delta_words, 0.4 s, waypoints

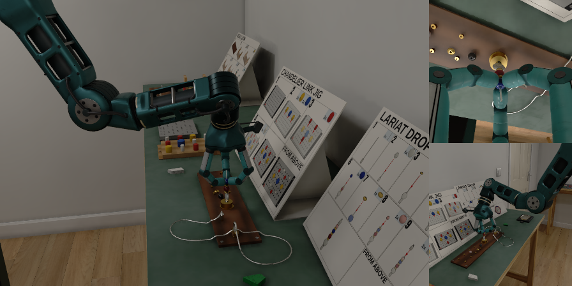R 20 439 888, 3 100 -4, 1 -4 -100, 8, tips 0 -12 135, 10 6 136, -12 7 136. Camera 505, -1 35 94, 100 2 0

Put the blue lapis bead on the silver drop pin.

R right 0 open 2t500498500i501501500m499501500
